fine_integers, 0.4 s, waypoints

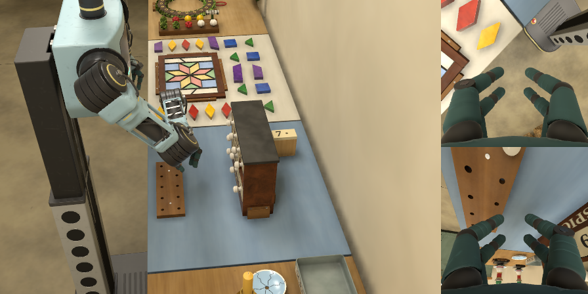R 263 15 87, 14 -40 -90, 95 33 0, 30, tips 18 -23 131, 19 23 131, -19 23 131, -19 -23 131. L 86 421 138, 7 -8 -99, -72 -70 0, 30, tips 18 23 131, 19 -23 131, -19 -23 131, -19 23 131. Base. Camera 213 -1253 1215, 10 76 -64, 99 -13 0
26348,1522,8710,16020,22497,-3619,2998,1810,-2300,13144,1857,2318,13144,-1857,2274,13066,-1857,-2269,13066,8570,42082,13806,28526,-12014,1426,3040,1800,2322,13094,1857,-2339,13114,-1857,-2333,13096,-1857,2335,13106,0,0,0

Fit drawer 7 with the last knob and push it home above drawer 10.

26433,1498,8684,16021,22503,-3623,2991,1812,-2297,13147,1857,2310,13149,-1857,2258,13066,-1857,-2272,13069,8655,42056,13805,28527,-12014,1407,3083,1803,2317,13097,1857,-2376,13073,-1857,-2363,13103,-1857,2363,13113,210,-1774,2288
